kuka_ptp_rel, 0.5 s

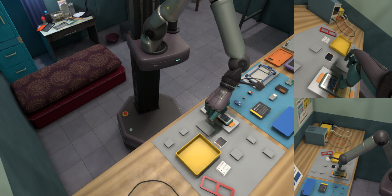R joints -43 36 -21 105 138 -44 -53, 529 96 858, 14 2 -99, 39 -92 4, 33, tips 15 14 108, 16 80 109, 6 43 74, -10 40 66, -21 39 60. Torso joints 617. Base. Camera 886 -327 1550, -62 21 -76, 34 94 -2

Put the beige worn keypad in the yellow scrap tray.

PTP_REL {A1 -1.77, A2 2.56, A3 3.23, A4 0.52, A5 2.79, A6 -3.92, A7 3.03}
GRIP(32.9)
